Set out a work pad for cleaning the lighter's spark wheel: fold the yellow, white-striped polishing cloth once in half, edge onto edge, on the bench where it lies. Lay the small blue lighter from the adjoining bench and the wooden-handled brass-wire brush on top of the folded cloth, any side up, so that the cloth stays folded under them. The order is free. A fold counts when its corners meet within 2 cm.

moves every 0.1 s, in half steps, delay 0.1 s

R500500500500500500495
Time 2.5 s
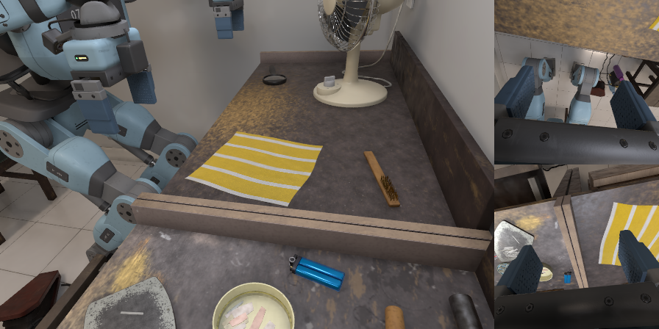C534 R451547354500600500524500597094e355518332 L485541467500600500476500403094e485506566

R513504507500510500500
R535512518500524500487
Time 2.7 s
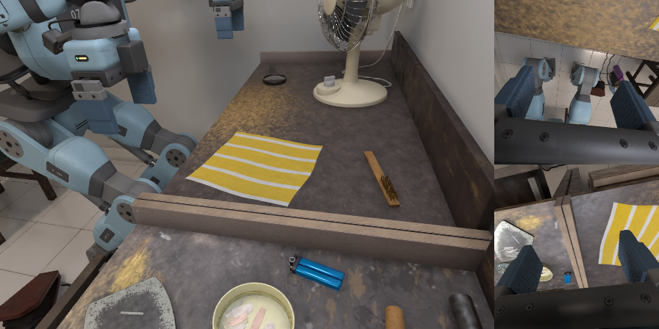C534 R451547354500600500526500597094e355518332 L485541467500600500476500403094e485506566

R561522532500540500500
R579530544500554500490
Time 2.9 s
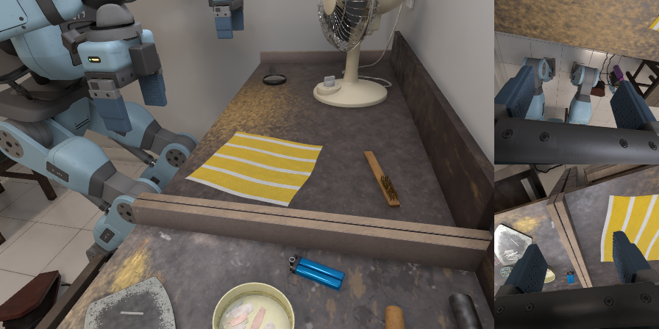C534 R456549357500600500537500593081e359520333 L485541467500600500476500403094e485506566

R594536552500564500500
R600538554500568500491
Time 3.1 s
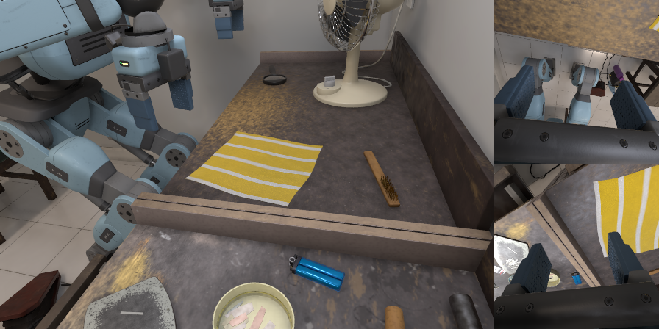C534 R464551361500600500552500586071e368522335 L485541467500600500476500403094e485506566

R601538556500570500500
R601538556499570499490
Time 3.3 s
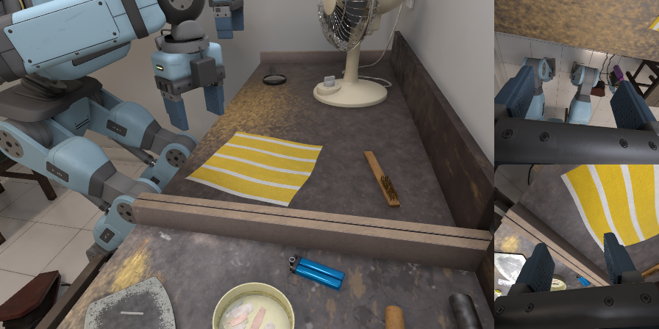C534 R478556368499600500577500564062e380525338 L485541467500600500476500403094e485506566

R601538556499570499500
R603538557499572499491
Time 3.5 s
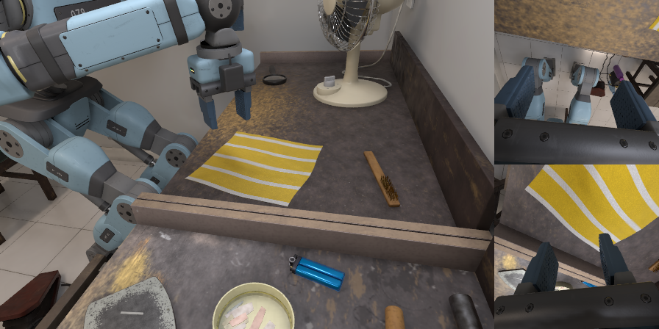C534 R489561374499600500591501541052e392528344 L485541467500600500476500403094e485506566

R604538555499572499500
R603538554500570497490
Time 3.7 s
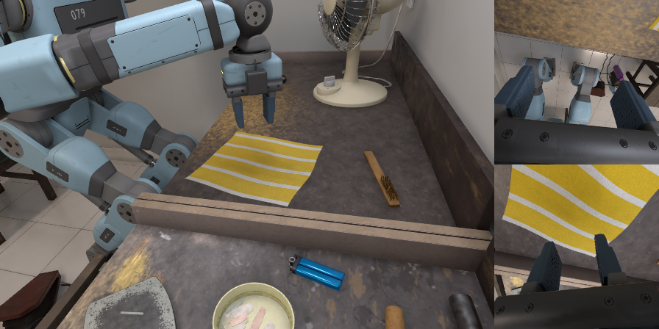C534 R501565380499600500599501514043e403531351 L485541467500600500476500403094e485506566

R598540553500570497500
R592540550499572499500
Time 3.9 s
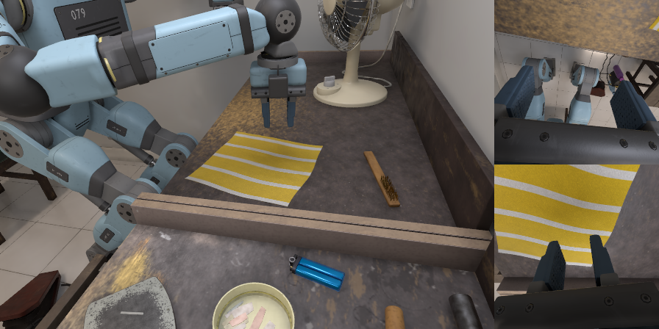C534 R512569386499600500599501487033e413532359 L485541467500600500476500403094e485506566

R582548544499556499500
R566560534500528497500
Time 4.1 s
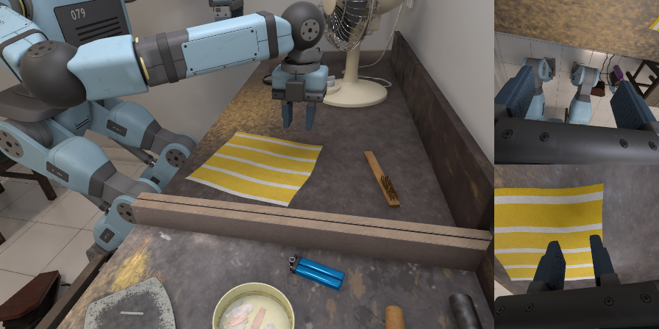C534 R522574391499600500592501462033e422534369 L485541467500600500476500403094e485506566

R546560524500510497500
R527550512
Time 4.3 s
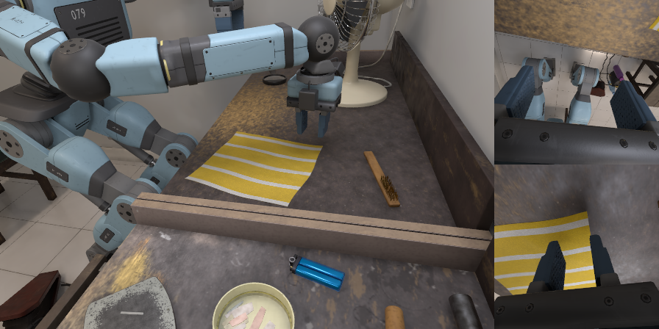C534 R529581394499600500589501455033e429535378 L485541467500600500476500403094e485506566

R512530505
R503512500
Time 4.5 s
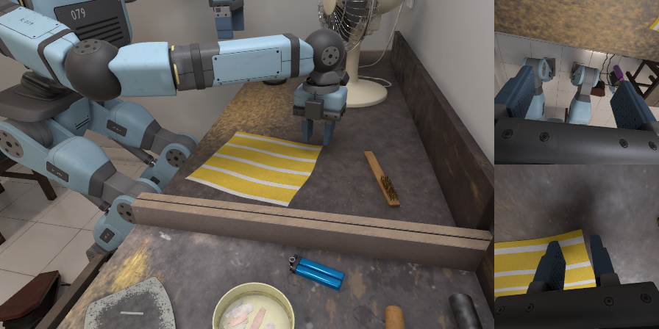C534 R531586395500600500589500454033e432537382 L485541467500600500476500403094e485506566

hold
R500500500
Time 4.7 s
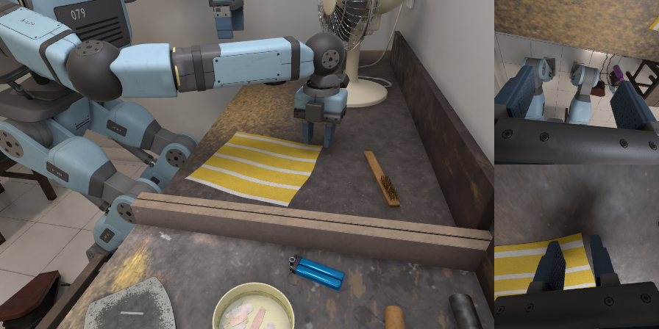C534 R531587395500600500589500455033e432537383 L485541467500600500476500403094e485506566

hold
R500504500
R497508500
R497510500
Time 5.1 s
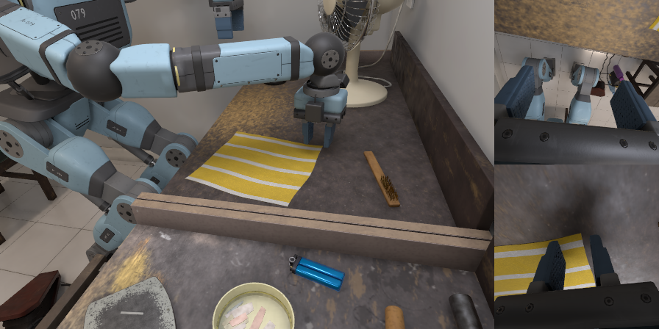C534 R531587395500600500589500455033e432537383 L485541467500600500476500403094e485506566

R499510501
R499510501
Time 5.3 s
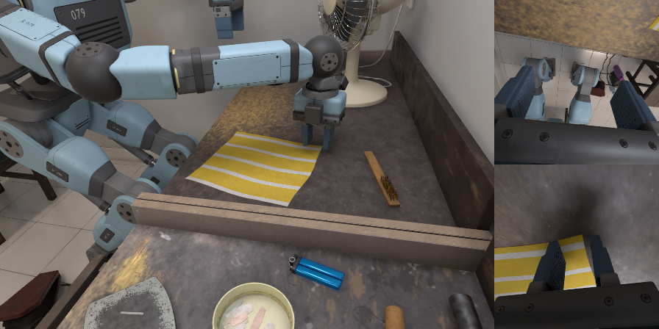C534 R531588395500600500589500455033e431538383 L485541467500600500476500403094e485506566

R500510500
R500512500
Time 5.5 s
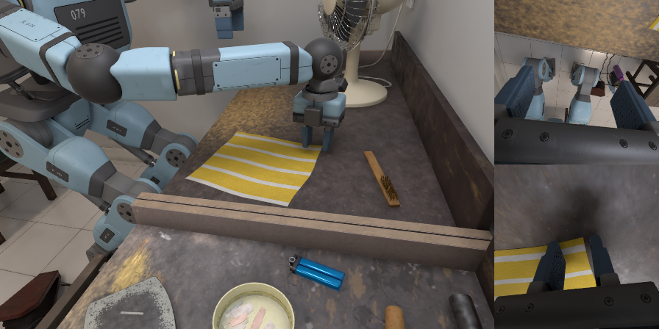C534 R531589396500600500589500455033e431538383 L485541467500600500476500403094e485506566

R500512500
R500510500
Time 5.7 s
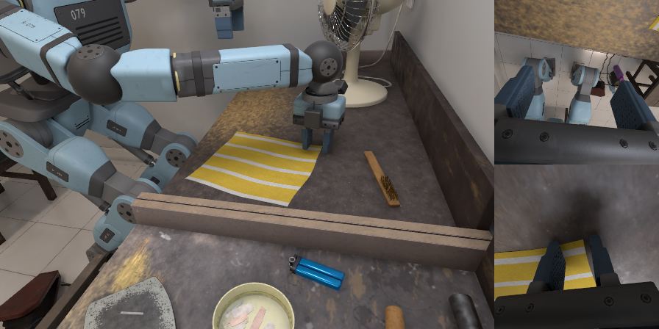C534 R531591396500600500589500455033e431539383 L485541467500600500476500403094e485506566

R500500500
hold
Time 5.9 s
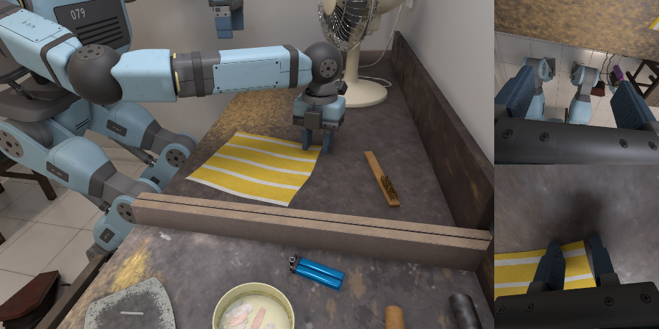C534 R531591396500600500589500455033e432539383 L485541467500600500476500403094e485506566

hold
hold
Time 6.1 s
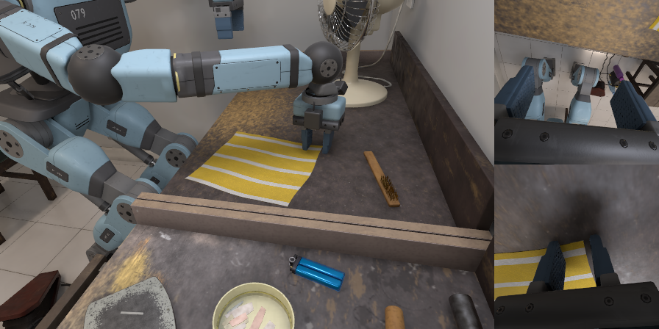C534 R531591396500600500589500455033e431539383 L485541467500600500476500403094e485506566

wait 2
R500502500
R500504500500500500490
R496504502
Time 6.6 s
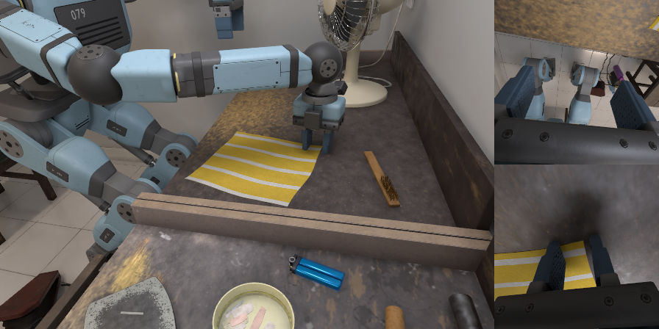C534 R531591396500600500589500455033e431539383 L485541467500600500476500403094e485506566

R490504505500500500479
R487504505
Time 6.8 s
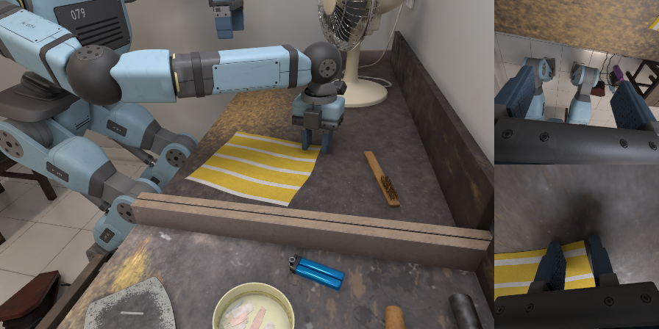C534 R530591396500600500589500455021e431539383 L485541467500600500476500403094e485506566

R490504505500500500494
R492504503501500501494
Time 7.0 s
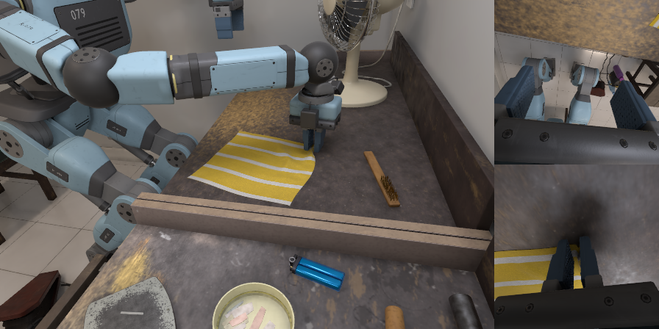C534 R529591397500600500589500455005e430540381 L485541467500600500476500403094e485506566

R492504503
R496504502500500500500
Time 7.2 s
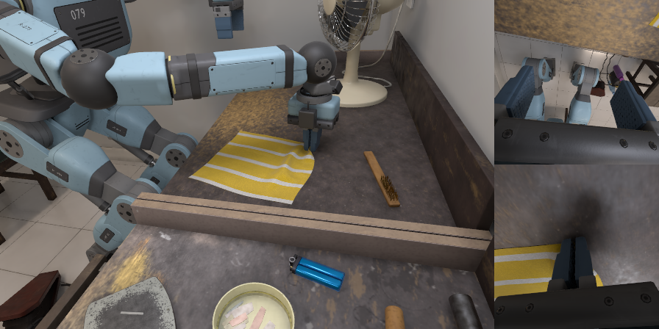C534 R528591397500600500589500455003e430540381 L485541467500600500476500403094e485506566

R499504501
hold
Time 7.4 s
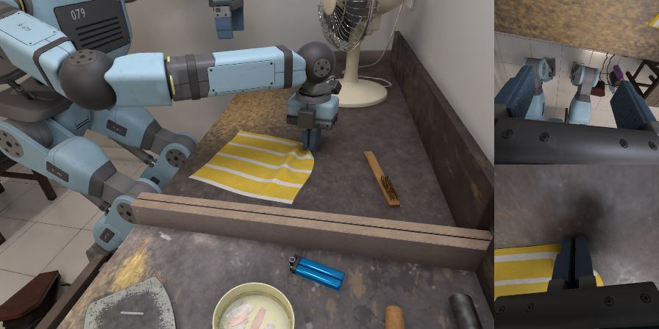C534 R528591397500600500589500455003e429540380 L485541467500600500476500403094e485506566

hold
R486484506499500499500
R472462515497500497500
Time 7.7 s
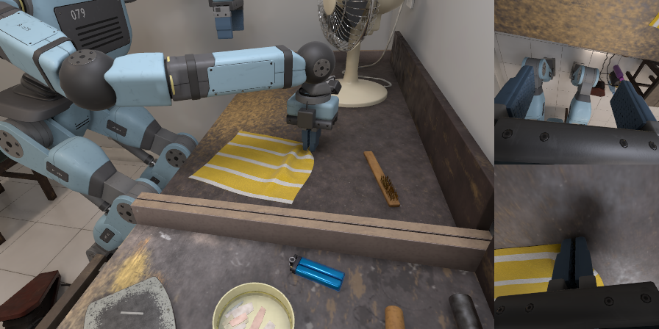C534 R528591397500600500589500455003e429540380 L485541467500600500476500403094e485506566

R457448520497500492500
R444446528495500487500
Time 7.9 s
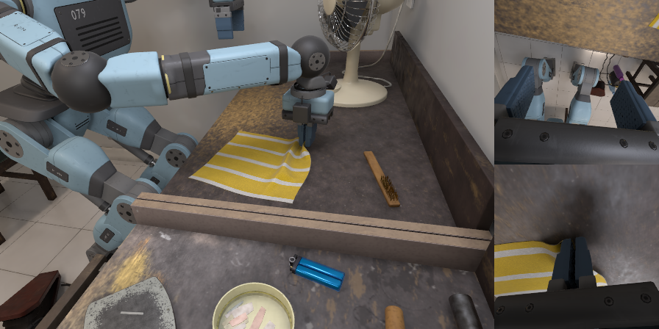C534 R525587399501600499589498455003e427539376 L485541467500600500476500403094e485506566

R435456532492500485500
R429466535492500485500
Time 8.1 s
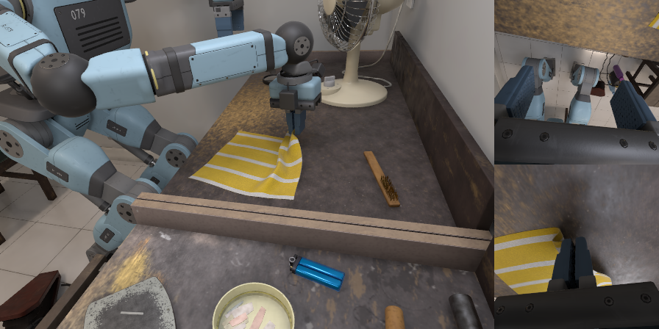C534 R519581402506600497589493455003e422539370 L485541467500600500476500403094e485506566

R425478537492500485500
R424486538494500486500
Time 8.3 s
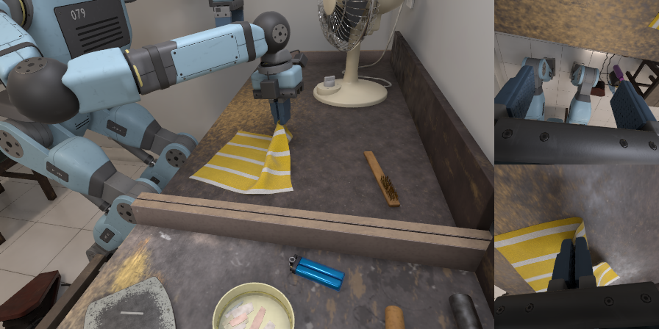C534 R511577406513599493588486455003e416539364 L485541467500600500476500403094e485506566

R422494540494500486500
R425504537494500486500
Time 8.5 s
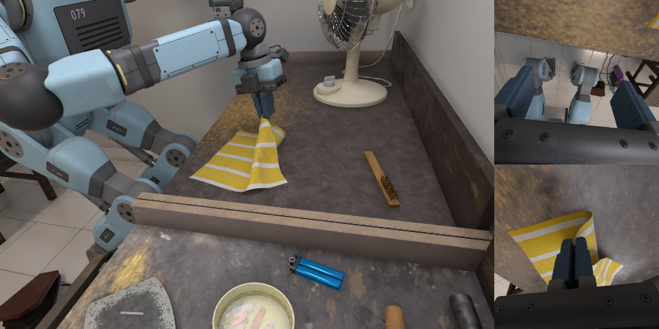C534 R503575410518598491587479456003e411539359 L485541467500600500476500403094e485506566

R439524531494500489500
R460542520494500489500
